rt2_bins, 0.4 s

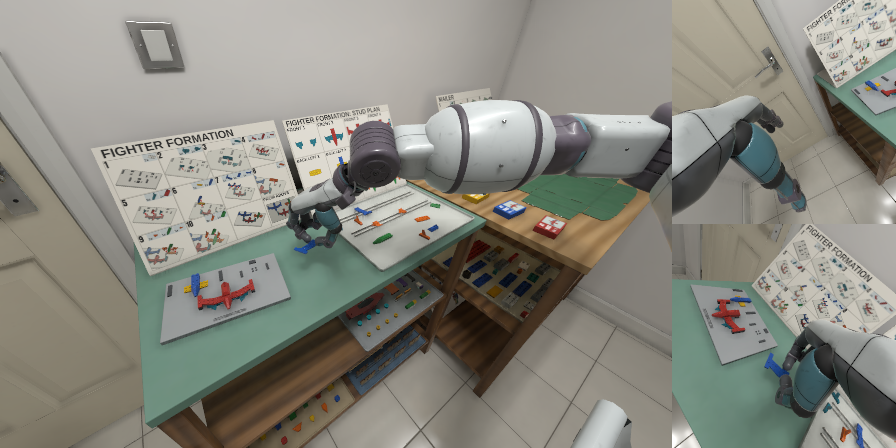R 648 -254 77, 0 0 -100, 89 46 0, 1, tips 24 43 133, 27 73 136, 9 56 79. L 541 345 244, 0 0 -100, -100 0 0, 119, tips 22 14 152, 30 -130 154, 6 -130 154. Base. Head -34 36. Camera 250 -49 449, 68 -45 -58, -55 -83 0

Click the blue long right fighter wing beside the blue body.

0 151 197 128 127 131 78 255 128 128 128 128 128 128 128 128 128 128 128 128 128 128 128 0 128 128 128 128 128 128 128 128 128 128 128 128 128 128
